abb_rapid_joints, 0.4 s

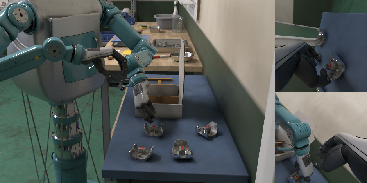R joints 27 60 -25 132 67 -36 2, 440 -144 1102, 37 44 -82, 53 63 57, 19, tips 15 30 125, 21 64 126, 4 64 125. L joints 58 4 -74 83 16 -62 2, 542 -75 935, 51 25 -82, -43 90 0, 14, tips 17 -26 106, 18 -67 107, 6 -43 75. Torso joints 365. Base. Camera 1047 -916 1400, -53 77 -34, 83 56 -1
T_ROB_R: MoveAbsJ [27.3,60.1,-25.3,132.2,67.1,-36.3,2.0], vmax, fine, tool0;
T_ROB_R: g_MoveTo 18.5;
T_ROB_R: Set_thumb [14.9,30.2,124.6];
T_ROB_R: Set_index [21.0,63.8,125.8];
T_ROB_R: Set_middle [3.8,63.6,125.1];
T_ROB_L: MoveAbsJ [58.2,3.8,-73.7,82.7,15.6,-62.4,2.3], vmax, fine, tool0;
T_ROB_L: g_MoveTo 14.0;
T_ROB_L: Set_thumb [17.0,-26.3,106.1];
T_ROB_L: Set_index [17.5,-67.2,107.3];
T_ROB_L: Set_middle [6.3,-43.5,74.7];
Set_torso [365.3];
Set_base [0.0,0.0,0.0];

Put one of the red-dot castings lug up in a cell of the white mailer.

T_ROB_R: MoveAbsJ [27.3,60.2,-25.3,132.3,67.1,-36.3,2.1], vmax, fine, tool0;
T_ROB_R: g_MoveTo 18.4;
T_ROB_R: Set_thumb [15.0,29.7,123.7];
T_ROB_R: Set_index [21.0,63.7,125.8];
T_ROB_R: Set_middle [3.8,63.9,125.0];
T_ROB_L: MoveAbsJ [56.1,2.7,-75.8,77.8,11.8,-58.6,5.8], vmax, fine, tool0;
T_ROB_L: g_MoveTo 14.2;
T_ROB_L: Set_thumb [17.7,-26.0,106.1];
T_ROB_L: Set_index [17.5,-67.0,107.3];
T_ROB_L: Set_middle [6.3,-42.8,74.2];
Set_base [-0.1,0.0,0.0];
